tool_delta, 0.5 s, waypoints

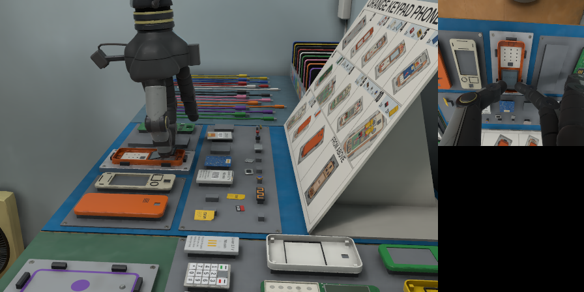R -85 252 696, 6 100 0, 7 0 100, 15, tips 0 -20 176, 30 116 164, 0 18 178, -30 116 164. Camera 293, 0 35 94, 100 0 0

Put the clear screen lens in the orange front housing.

R500500503500500500497t500501499i500505495m500497500r500505495
